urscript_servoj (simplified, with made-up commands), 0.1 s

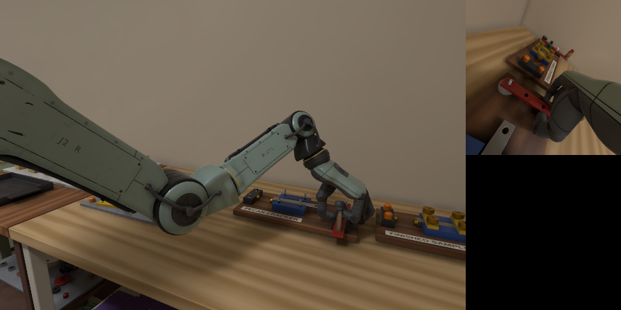R joints 26 43 71 -33 -94 57, 670 -396 31, 1 1 -100, -1 -100 -1, 15, tips 22 32 129, 23 80 131, 8 52 89, -13 48 79. Torso joints 558. Base. Camera -17 -432 362, 87 43 -24, 44 -90 0
servoj([0.4495, 0.7438, 1.2357, -0.5680, -1.6475, 0.9910])
rq_move(221)
set_thumb([0.022, 0.032, 0.129])
set_index([0.023, 0.080, 0.131])
set_middle([0.008, 0.052, 0.089])
set_ring([-0.013, 0.048, 0.079])
set_torso([0.558])
set_base([0.000, 0.000, 0.0000])

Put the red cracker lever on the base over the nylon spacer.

servoj([0.4498, 0.7474, 1.2411, -0.5680, -1.6553, 0.9857])
rq_move(217)
set_thumb([0.023, 0.032, 0.129])
set_index([0.023, 0.082, 0.131])
